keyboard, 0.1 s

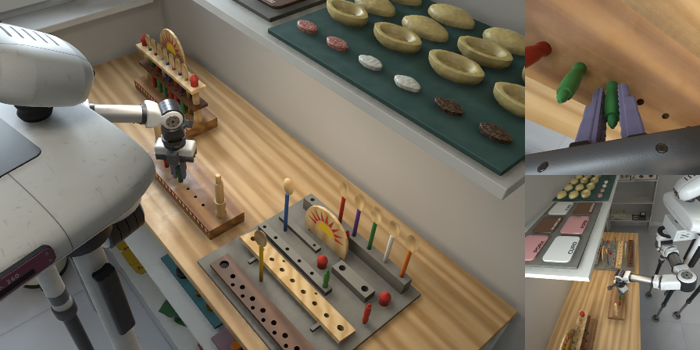R -245 1028 1084, 0 100 0, 99 0 -12, 14. Base. Camera 1101, 0 69 72, 100 0 0

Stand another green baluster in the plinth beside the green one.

> z12
